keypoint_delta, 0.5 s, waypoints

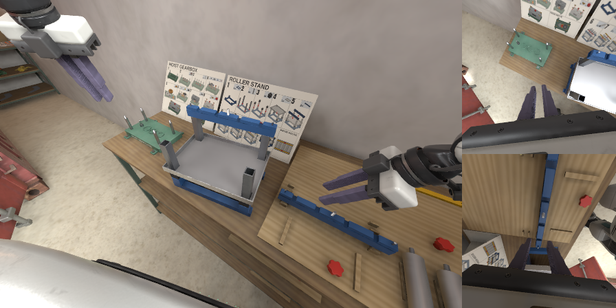R 266 377 222, -36 90 26, -55 1 -83, 42. L -346 183 404, -7 96 28, 100 6 4, 16. Base. Head 15 45. Camera 530, 0 71 70, 100 0 0

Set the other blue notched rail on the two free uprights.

R529528482518512484519510483 L499500500 B500500500
